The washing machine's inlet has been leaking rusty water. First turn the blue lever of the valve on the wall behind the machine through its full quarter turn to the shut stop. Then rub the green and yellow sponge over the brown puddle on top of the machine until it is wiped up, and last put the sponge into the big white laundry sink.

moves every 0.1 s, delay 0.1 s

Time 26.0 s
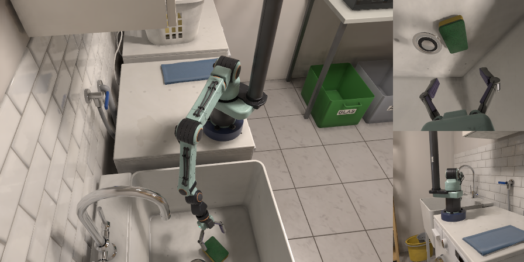C549 R515763350536583459575500566083e494657389

R497425496
R498425497
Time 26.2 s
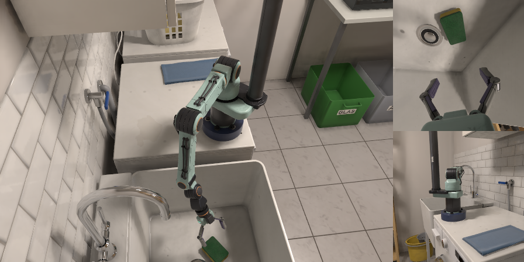C549 R514749349536583458575500566083e495641390

R498426497
R498430497
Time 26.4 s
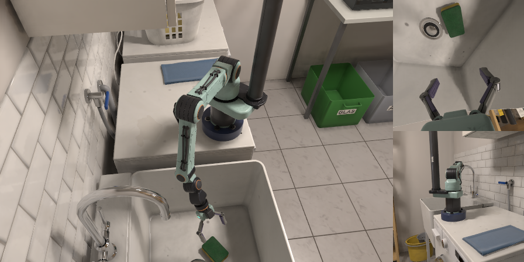C549 R514738349536583458575500566083e496631392

R498436497
R498449497
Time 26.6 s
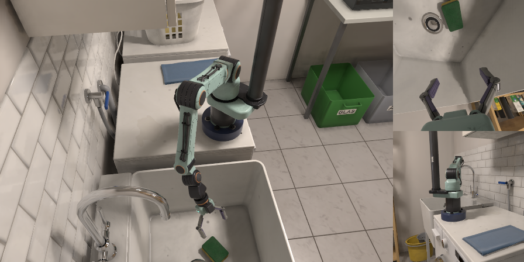C549 R514730348536583459575500566083e496626394

R499463498
R499478498
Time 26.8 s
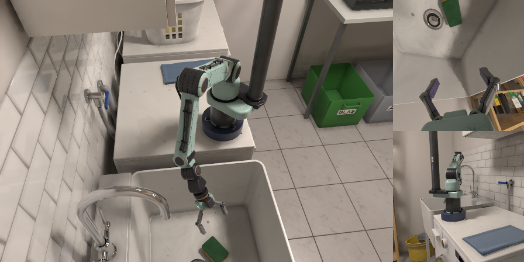C549 R513721348536583459575500566083e498619397

hold
R500495500
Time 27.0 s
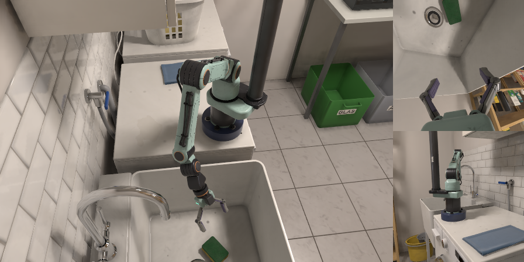C549 R513717348537583459575500566083e498616399

R500498500
hold
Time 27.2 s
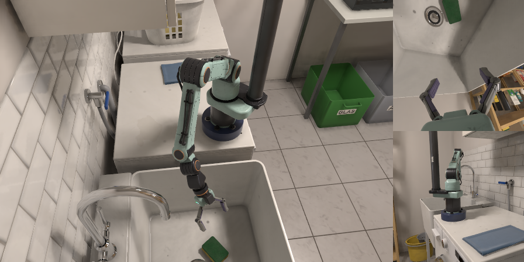C549 R513716348537583459575500566083e498615400

hold
hold
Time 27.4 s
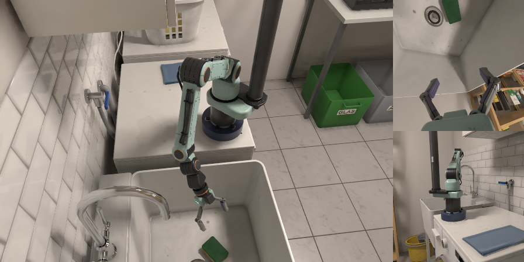C549 R513716348537583459575500566083e498615400

hold
hold
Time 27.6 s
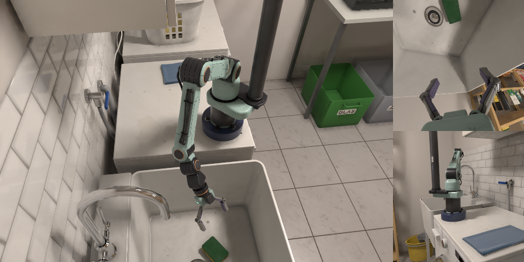C549 R513715348537583459575500566083e498615400

hold
hold
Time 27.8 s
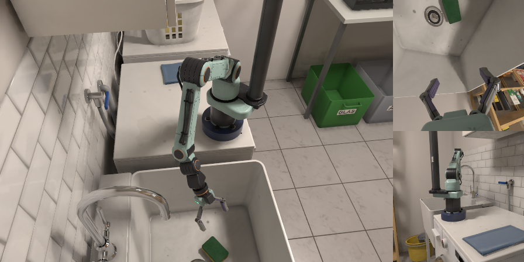C549 R513715348537583459575500566083e498615400

hold
hold
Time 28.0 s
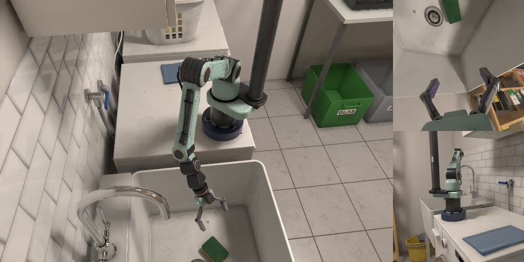C549 R513715348537583459575500566083e498615400

hold
hold
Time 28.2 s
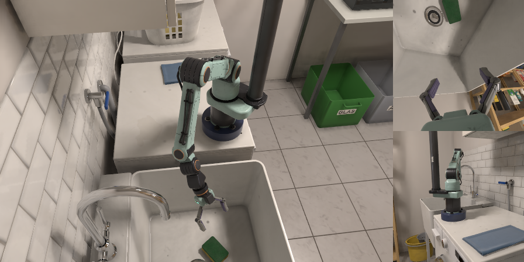C549 R513716348537583459575500566083e498615400

hold
hold
